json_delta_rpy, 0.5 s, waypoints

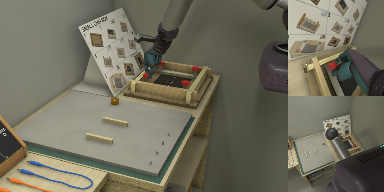R 582 -156 76, 3 4 -100, 61 -80 -1, 9, tips 14 30 124, 16 65 125, 6 45 63, -10 43 56, -22 42 51. Base. Camera 133 1230 630, 29 -86 -41, -94 -34 4

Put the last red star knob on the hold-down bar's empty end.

{"arm": {"position": {"x": 0.9, "y": 0.5, "z": 3.5}, "rotation": {"roll": -0.3, "pitch": 0.0, "yaw": -1.8}, "grip": 0.00, "thumb": {"thumb_x": 3.0, "thumb_y": 17.4, "thumb_z": -5.3}, "index": {"index_x": 2.4, "index_y": -19.3, "index_z": -6.4}, "middle": {"middle_x": 0.0, "middle_y": -0.4, "middle_z": 0.3}, "ring": {"ring_x": -0.3, "ring_y": -0.6, "ring_z": 0.1}, "little": {"little_x": 0.8, "little_y": -0.8, "little_z": -0.1}}, "base": {"forward": -0.1, "left": 0.0, "turn_left": 0.0}}
